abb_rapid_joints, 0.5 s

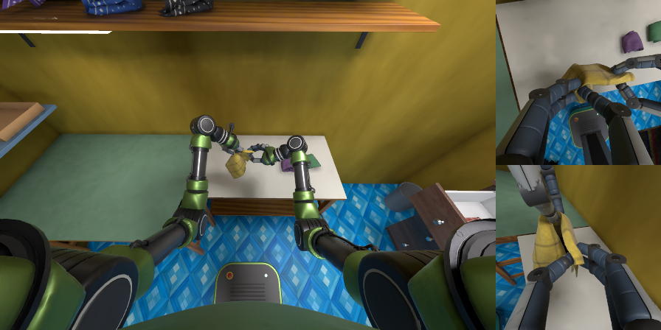R joints -1 19 90 60 -106 13, 641 -16 312, 55 73 -41, 83 -43 34, 0, tips 0 -7 146, 12 5 148, -12 5 147. L joints -7 25 102 47 -106 94, 629 64 337, 35 -14 -93, -29 -96 3, 0, tips 0 7 145, 12 -5 147, -12 -7 146. Torso joints 732. Base. Head 0 54. Camera 108 0 948, 58 0 -81, 0 -100 0
T_ROB_R: MoveAbsJ [-1.4,19.2,90.1,60.5,-105.6,13.4], vmax, fine, tool0;
T_ROB_R: g_MoveTo 0.0;
T_ROB_R: Set_thumb [0.0,-7.2,146.5];
T_ROB_R: Set_index [11.5,5.0,147.5];
T_ROB_R: Set_middle [-11.5,5.1,147.0];
T_ROB_L: MoveAbsJ [-6.8,24.9,101.5,47.2,-105.9,94.0], vmax, fine, tool0;
T_ROB_L: g_MoveTo 0.0;
T_ROB_L: Set_thumb [0.0,7.5,145.1];
T_ROB_L: Set_index [11.5,-5.0,146.6];
T_ROB_L: Set_middle [-11.5,-7.3,146.3];
Set_torso [731.8];
Set_base [0.0,0.0,0.0];
Set_head [0.0,54.3];

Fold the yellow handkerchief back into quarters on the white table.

T_ROB_R: MoveAbsJ [-1.1,19.2,90.7,60.6,-105.9,13.4], vmax, fine, tool0;
T_ROB_R: Set_thumb [0.0,6.8,139.8];
T_ROB_R: Set_index [11.5,-6.1,142.6];
T_ROB_R: Set_middle [-11.5,-3.9,143.3];
T_ROB_L: MoveAbsJ [-5.6,24.7,103.5,47.9,-107.2,92.6], vmax, fine, tool0;
T_ROB_L: g_MoveTo 26.5;
T_ROB_L: Set_thumb [0.0,28.6,146.1];
T_ROB_L: Set_index [11.5,-24.0,147.6];
T_ROB_L: Set_middle [-11.5,-28.3,147.2];
